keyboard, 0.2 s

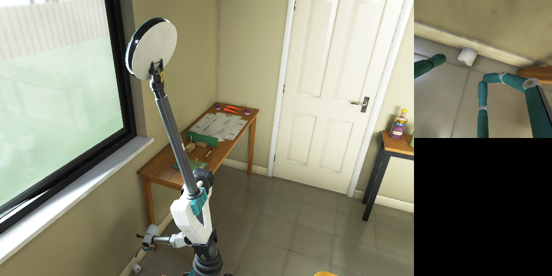R -460 1767 1498, -34 90 26, 61 0 79, 45, tips 0 -72 200, 6 3 200, -6 3 200. Base. Camera 2009, 0 48 87, 100 0 0

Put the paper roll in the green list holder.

> f18 x1
